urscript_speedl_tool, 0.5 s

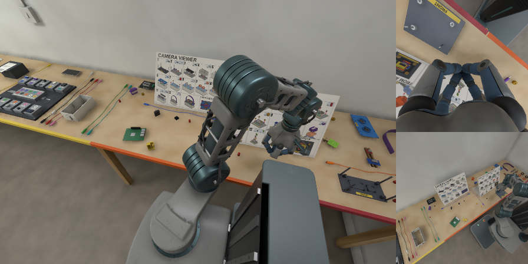R 318 601 392, 0 100 -1, -89 0 46, 7, tips 0 -13 156, 13 0 156, 0 13 156, -13 0 156. Base. Head -74 50. Camera 720, 0 77 64, 100 0 0

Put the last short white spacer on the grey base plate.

speedl(in_tool([0.000, 0.000, -0.001, 0.00, 0.00, 0.00]), a=5)
rq_move(255)
set_thumb([0.000, 0.000, 0.000])
set_index([0.000, 0.000, 0.000])
set_middle([0.000, 0.000, 0.000])
set_ring([0.000, 0.000, 0.000])
set_base([-0.136, 0.000, 0.000])
set_head([0.00, 0.00])
